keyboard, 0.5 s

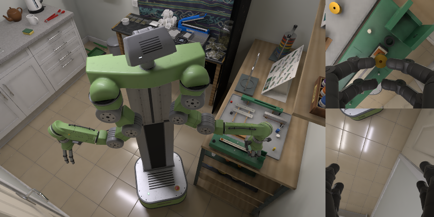R -593 1197 616, 0 100 0, -14 0 -99, 126, tips 18 -74 147, 18 74 147, -18 74 147, -18 -74 147. L 508 1247 620, 0 100 0, 13 0 -99, 14, tips 18 16 131, 18 -14 131, -18 -10 130, -18 10 130. Base. Camera 1341, -3 79 62, 100 4 0

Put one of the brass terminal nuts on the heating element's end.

L> d2 f2 w3 x14
